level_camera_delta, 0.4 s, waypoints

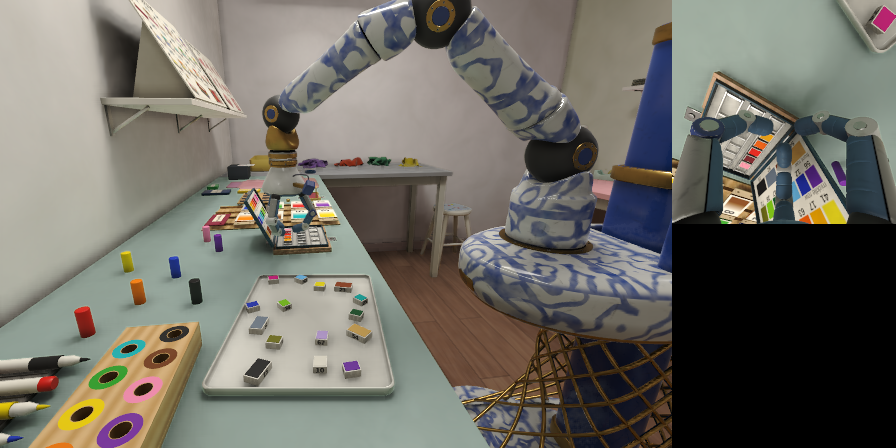R -113 224 683, -1 100 1, -98 -1 -20, 27, tips 0 -22 132, 19 11 132, -19 11 133. Base. Camera 277, 0 29 96, 100 0 0

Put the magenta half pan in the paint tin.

R504514381499494499499t500500500i500500500m500500500 B500500500
